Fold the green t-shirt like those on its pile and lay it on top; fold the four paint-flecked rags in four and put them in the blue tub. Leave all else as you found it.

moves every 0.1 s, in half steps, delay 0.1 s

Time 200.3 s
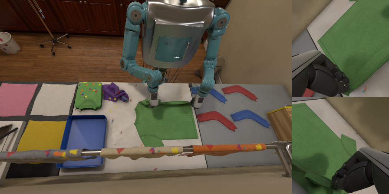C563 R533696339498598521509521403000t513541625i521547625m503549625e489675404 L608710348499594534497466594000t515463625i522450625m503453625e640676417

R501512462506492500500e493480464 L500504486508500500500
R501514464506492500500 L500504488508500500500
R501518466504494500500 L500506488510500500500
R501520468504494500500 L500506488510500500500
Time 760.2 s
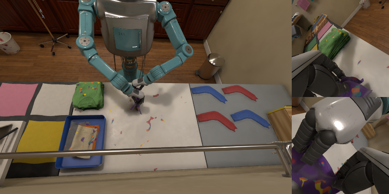C563 R506695339501598479600499497000t516538624i518554624m504549626e432636396 L506695363501600492600499505000t514463624i521447624m503450626e579653414

R461500461486502498500 L461502461492494498500
R459500461486502498500 L459502461490492496500
R459502463488502498500 L459502463490492496500
R461502463488500500500 L461500463492494496500
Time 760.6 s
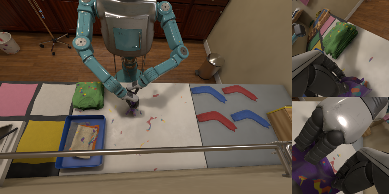C563 R498695330502595470600496496000t516538624i518554624m504549626e427638396 L498695354504599486599497510000t514463624i521447624m503450627e570652409

R463502463488500500500 L465502463492494496500
R467502467488502498500 L467502467492494496500
R471502473490502498500 L471502473494494498500
R483500483 L483500483
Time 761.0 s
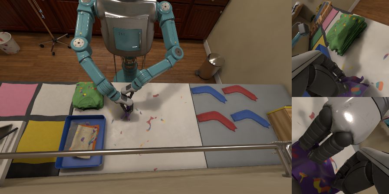C563 R492695324503593463600495496000t516538624i518554624m504549626e425639397 L491696348507598482599495513000t514463624i521447624m503450627e563651406

L494500494
L500500500498500500500
hold
hold
